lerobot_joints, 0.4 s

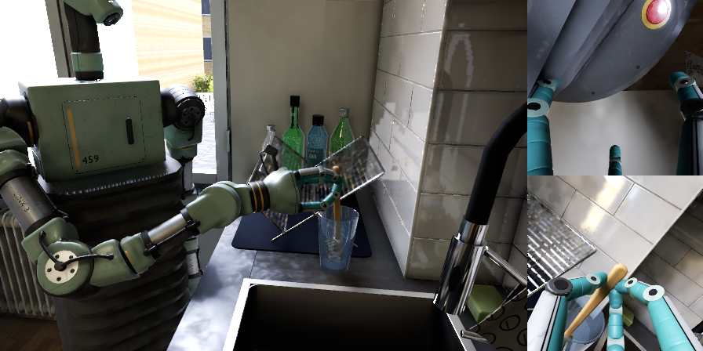R joints 51 -7 -64 88 -161 22 -81, 498 327 1122, 35 93 9, 93 -36 10, 8, tips 0 -19 145, 1 7 145, -8 6 143. L joints -19 5 -12 40 1 -15 0, 45 232 365, 12 0 -99, -94 32 -11, 142, tips 0 82 147, 71 -41 147, -71 -41 147. Torso joints 401. Camera 970 -227 1385, -74 58 -33, 61 79 1
{"right_j1.pos": 51.4, "right_j2.pos": -7.0, "right_j3.pos": -63.7, "right_j4.pos": 88.0, "right_j5.pos": -161.1, "right_j6.pos": 22.1, "right_j7.pos": -81.4, "right_grip.pos": 6, "right_thumb_x.pos": 0.0, "right_thumb_y.pos": -19.3, "right_thumb_z.pos": 145.4, "right_index_x.pos": 1.2, "right_index_y.pos": 6.8, "right_index_z.pos": 144.5, "right_middle_x.pos": -8.4, "right_middle_y.pos": 6.1, "right_middle_z.pos": 142.6, "left_j1.pos": -19.0, "left_j2.pos": 5.0, "left_j3.pos": -11.5, "left_j4.pos": 39.5, "left_j5.pos": 1.1, "left_j6.pos": -15.1, "left_j7.pos": 0.4, "left_grip.pos": 100, "left_thumb_x.pos": 0.0, "left_thumb_y.pos": 81.7, "left_thumb_z.pos": 146.7, "left_index_x.pos": 70.7, "left_index_y.pos": -40.8, "left_index_z.pos": 146.7, "left_middle_x.pos": -70.7, "left_middle_y.pos": -40.8, "left_middle_z.pos": 146.7, "t1.pos": 401.5}

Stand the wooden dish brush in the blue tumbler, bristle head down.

{"right_j1.pos": 49.1, "right_j2.pos": -7.3, "right_j3.pos": -62.8, "right_j4.pos": 87.1, "right_j5.pos": -157.8, "right_j6.pos": 20.7, "right_j7.pos": -86.3, "right_grip.pos": 20, "right_thumb_x.pos": 0.0, "right_thumb_y.pos": 11.3, "right_thumb_z.pos": 126.1, "right_index_x.pos": -27.7, "right_index_y.pos": -16.4, "right_index_z.pos": 111.5, "right_middle_x.pos": 20.0, "right_middle_y.pos": -11.0, "right_middle_z.pos": 117.0, "left_j1.pos": -18.8, "left_j2.pos": 5.0, "left_j3.pos": -11.5, "left_j4.pos": 39.2, "left_j5.pos": 1.1, "left_j6.pos": -15.0, "left_j7.pos": 0.3, "left_grip.pos": 100, "left_thumb_x.pos": 0.0, "left_thumb_y.pos": 81.7, "left_thumb_z.pos": 146.7, "left_index_x.pos": 70.7, "left_index_y.pos": -40.8, "left_index_z.pos": 146.7, "left_middle_x.pos": -70.7, "left_middle_y.pos": -40.8, "left_middle_z.pos": 146.7, "t1.pos": 401.8}
